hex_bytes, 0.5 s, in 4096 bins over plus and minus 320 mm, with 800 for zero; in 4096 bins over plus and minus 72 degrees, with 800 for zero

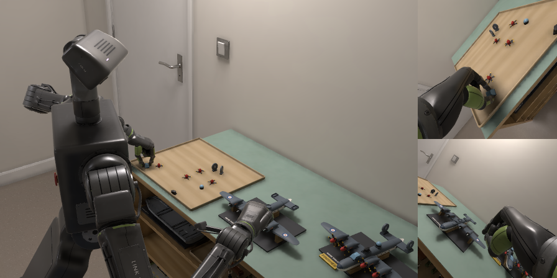R 141 809 1085, 29 76 58, 35 -65 67, 0, tips 21 44 80, 18 48 124, 6 44 74, -10 40 66, -22 38 59. L -243 947 1660, 4 100 1, -95 4 -32, 3, tips 15 -34 125, 16 -60 126, 7 -44 67, -9 -40 59, -21 -40 53. Base. Camera 969, 0 45 89, 100 -1 0

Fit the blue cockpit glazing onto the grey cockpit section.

800800800800800800FFF8008008008008008008008008008008008008008008008AA77A6AD7FB80686CFFF8008008008008008008017F97F07FA7F67EE7FE7F97F5800800800
